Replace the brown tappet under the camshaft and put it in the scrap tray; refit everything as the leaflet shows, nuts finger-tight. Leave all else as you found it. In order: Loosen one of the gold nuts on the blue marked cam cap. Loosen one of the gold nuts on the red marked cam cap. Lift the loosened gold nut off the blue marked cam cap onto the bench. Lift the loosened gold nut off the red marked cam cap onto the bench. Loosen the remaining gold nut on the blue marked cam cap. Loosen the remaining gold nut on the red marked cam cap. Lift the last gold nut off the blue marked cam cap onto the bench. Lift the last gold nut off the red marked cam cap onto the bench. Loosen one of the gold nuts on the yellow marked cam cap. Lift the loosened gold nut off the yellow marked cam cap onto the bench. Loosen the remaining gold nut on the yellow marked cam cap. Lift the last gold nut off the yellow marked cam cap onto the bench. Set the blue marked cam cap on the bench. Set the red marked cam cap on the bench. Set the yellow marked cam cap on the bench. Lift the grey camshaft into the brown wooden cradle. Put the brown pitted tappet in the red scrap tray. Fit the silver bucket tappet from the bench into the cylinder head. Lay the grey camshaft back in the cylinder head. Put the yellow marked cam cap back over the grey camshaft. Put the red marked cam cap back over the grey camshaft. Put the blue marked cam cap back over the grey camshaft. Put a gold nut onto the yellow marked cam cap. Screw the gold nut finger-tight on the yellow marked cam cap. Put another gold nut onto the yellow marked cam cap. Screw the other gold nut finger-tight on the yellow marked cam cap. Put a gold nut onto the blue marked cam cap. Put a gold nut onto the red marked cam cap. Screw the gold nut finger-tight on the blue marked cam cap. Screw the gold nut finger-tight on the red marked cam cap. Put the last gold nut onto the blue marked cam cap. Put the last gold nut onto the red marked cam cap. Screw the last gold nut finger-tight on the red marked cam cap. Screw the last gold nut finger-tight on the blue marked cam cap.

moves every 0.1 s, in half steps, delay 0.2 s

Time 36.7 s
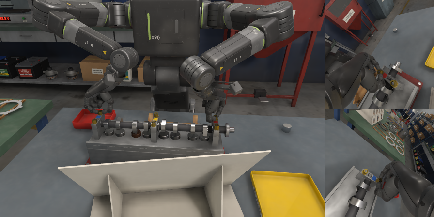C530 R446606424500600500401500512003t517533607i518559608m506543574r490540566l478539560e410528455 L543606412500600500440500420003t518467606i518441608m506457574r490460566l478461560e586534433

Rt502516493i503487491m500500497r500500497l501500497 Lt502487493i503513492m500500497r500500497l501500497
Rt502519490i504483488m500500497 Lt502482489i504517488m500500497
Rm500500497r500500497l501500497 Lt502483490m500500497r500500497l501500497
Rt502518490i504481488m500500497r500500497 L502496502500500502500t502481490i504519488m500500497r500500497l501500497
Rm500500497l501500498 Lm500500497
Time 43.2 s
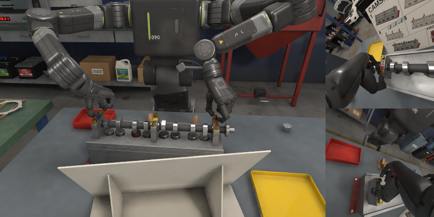C530 R447606423499600500563500577011t517529606i518565608m506545569r490540560l478540554e398537462 L545606412500600501464500593012t518473606i518436608m506455569r490459560l478460555e604524442

R498496500498612500500m500500502r500500502 L500498500500612502500m500500502
R498498500498594498500m500500502r500500502e452484565 L500496498500594502500m500500502
R498498500498578498500 L498498498498578502500m500500501r500500501l500500501e518482526
R498498500498568498500 L498498498500568502500
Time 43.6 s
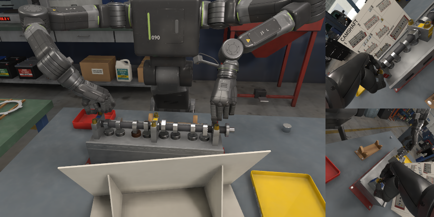C530 R447606423499600501600501509009t518530606i518564608m506544573r490540564l479539559e385536477 L545606412502600501541499591009t518470606i518435608m506456573r490460565l479461559e622526457

R498498500500562498500 L500498498500562502500
R498500502500556500500 L500496498500556502500e494484499
R498498502500552500500 L500496498498552502500e506518501
R499498504498552500500 L500498500500552502500e514544502
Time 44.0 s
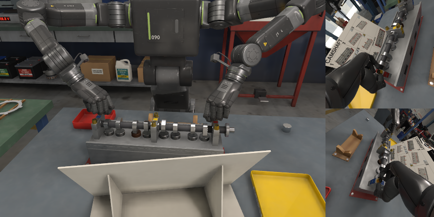C530 R447606423500600501593500464009t518530606i518564608m506544574r490540566l479540559e379533486 L544606411501600500578499563009t518470606i518435608m506456574r490460566l479461559e623520460

R500498502500552500500 L500500502500552500500
R501498504500552500500e499486508 L499498504500554500500
R501498504500554500500e495510509 L498496502500556500500
R499498504500558500500e488534514 L498498502500558500500
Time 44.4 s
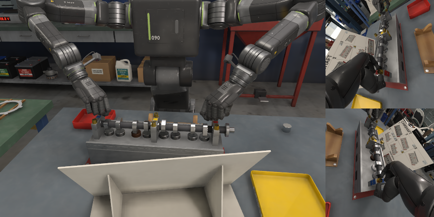C530 R446606423500600500575500434009t518530606i518564608m506544574r490540566l479540559e378527489 L544606411501600500595499533009t518470606i518435608m506456574r490460566l479461559e624526459

R498498502500560500500e487546510 L496500503500560502500
R496498501500568500500 L496498503500568502500
R498498500500580500500 L498498502500580500500
R500498500498590500500 L498500502500590500500
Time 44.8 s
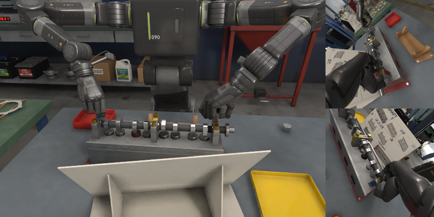C530 R446606423500600501544501410009t518530606i518564608m506544574r490540566l479540559e377532491 L544606411500600500600500493009t518470606i518435608m506456574r490460566l479461559e622531456

R500496502498604500500 L498498502498602500500
R501498504500614502500e554510410 L499498504500614500500e419510438
R501498504500620502500 L501498504500620498500
R501498504500622502500 L501498504500622498500e408494448
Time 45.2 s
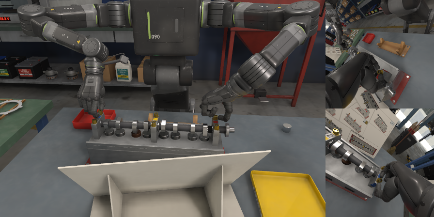C530 R446606423501600500481500402009t518530606i518564608m506544574r490540566l479540559e380537484 L543606411499600499576500435009t518470606i518435608m506456574r490460566l479461559e612536446

R503498506502622502500e584510410 L501498506500622498500
R503500508502622502500e590476417 L501498506500622498500
R503500508502622502500e589448429 L503500506498622498500e438492476
R503494504502618502500 L505496503498616498500
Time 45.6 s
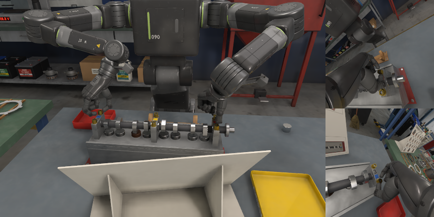C530 R446606424501600500415501448009t518530606i518564608m506544574r490540566l479540559e394539466 L543606412499600500502500400009t518470606i518435608m506456574r490460566l479461559e596535436

R505494503502582502500e558450468 L503496504498582498500e466484490
R503500504502538502500 L500498502500536498500
hold
hold
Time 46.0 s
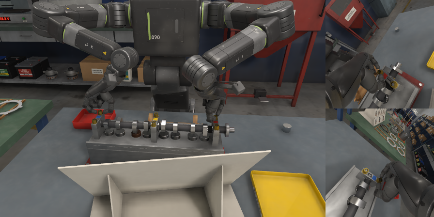C530 R446606424500600500401500511009t518530606i518564608m506544574r490540566l479540559e408532456 L543606412499600500441500420009t518470606i518435608m506456574r490460566l479461559e586534433

hold
Rt500505500i501495500 Lt500496500i501505500
hold
Ri501495500 Li501505500
Rt500499500i500495500 Li500505500
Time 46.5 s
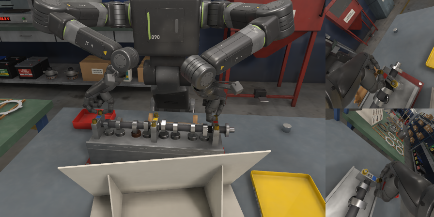C530 R446606424500600500401500513006t518532606i518562608m506544574r490540566l479540559e410529455 L543606412500600500440500420006t518468607i518437608m506456574r490460566l479461559e586533433

Rt500497500i500495500 Lt499503500i500505500
Rt500499499i500498499 Lt500502499i500501499
Rt500505497i501495496m500500498r500500498l500500498 Lt500497498i501503497m500500499r500500499l500500499
Rt501510495i502492494m500500497r500500497 Lt501492496i502507495m500500497r500500497l501500497
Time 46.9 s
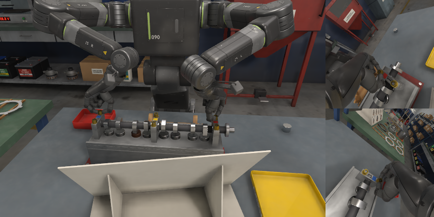C530 R446606424499600500401499513004t518532607i518558609m507544574r490540566l479540559e410529455 L543606412500600500440500420004t518468607i518442609m506456574r490460566l479461559e586533433

Ri502491494l501500497 Lt501490495i502510494
R500496502t501510496i502489495m500500497r500500497 Lm500500497r500500497
R500496502500488500500i502489494m500500497r500500497l501500498 L502498500500490500500t501491496i502511494m500500497r500500497l501500497
R500496502500464500500m500500497l500500498 L500498500500466500500m500500497
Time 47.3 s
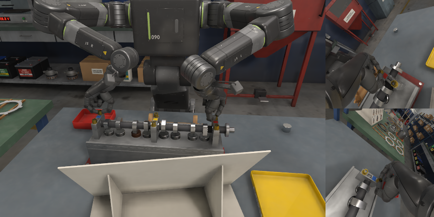C530 R446606424500600500401500513002t518534605i519558608m507544571r490540563l479540557e410529455 L543606412500600500440500420002t518466605i519442607m506456572r490460564l479461557e586533433

R498498500500436498500m500500497r500500497l500500498 L500498500498434500500m500500497r500500497
R498498500500406498500e462474531 L502500498498404500500i500511494m500500497r500500497l500500498e540512513
R498498498500386500500m500500497r500501497l500501498 L502500498500386500500
R498498498500380500500e437476557 L502498498500378500500m500500497r500499497l500499498e570506527
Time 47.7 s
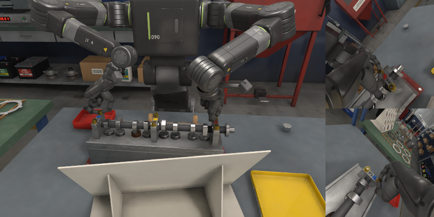C530 R446606424500600500402500482002t518534606i519557608m507544567r490540560l479540554e407528457 L543606412500600500466500406002t518466606i521442608m506456568r491460560l480461554e588535433

R500498498500378500500m500500497l500501498 L502498498500376500500
R500498498500378500500e411512589 L502498498500376500500e589498546
R502498500500380500500t501510495m500501498r499501499l500501498 L502500498500378502500m500499498r499499499l500499499
R502498500500382498500 L504500497498380502500
